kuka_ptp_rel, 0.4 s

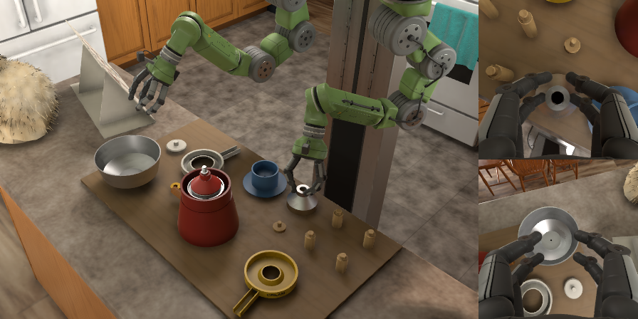R joints 7 -18 76 77 135 117 -123, 585 -285 250, 62 -18 -76, -27 -96 1, 45, tips 18 -30 147, 18 31 147, -18 31 146, -18 -30 147. L joints -23 -51 54 113 120 115 -86, 387 168 83, 47 21 -86, 41 -91 0, 18, tips 18 18 145, 18 -16 145, -18 -25 147, -18 24 147. Torso joints 795. Base. Camera 1249 840 1057, -53 -57 -63, -72 69 -1

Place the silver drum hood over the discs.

R: GRIP(44.6)
L: PTP_REL {A1 0.66, A2 -1.14, A3 6.92, A4 -0.35, A5 -2.64, A6 6.30, A7 -7.72}
L: GRIP(18.1)
